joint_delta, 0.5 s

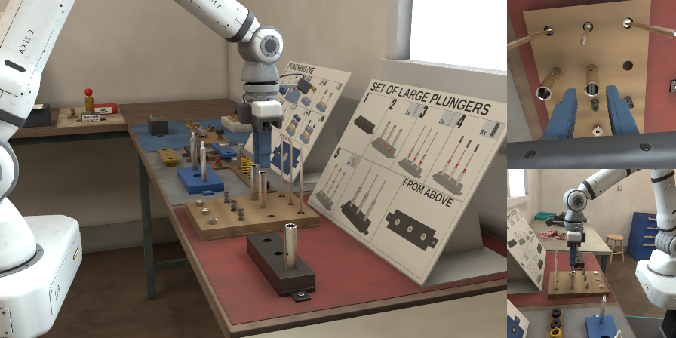R joints -22 23 104 0 53 11, 533 188 116, 0 0 -100, 18 -98 0, 30. Torso joints 363. Camera 403 -899 392, 10 96 -26, 99 -11 -2

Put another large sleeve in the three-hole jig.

R502527520502452497500
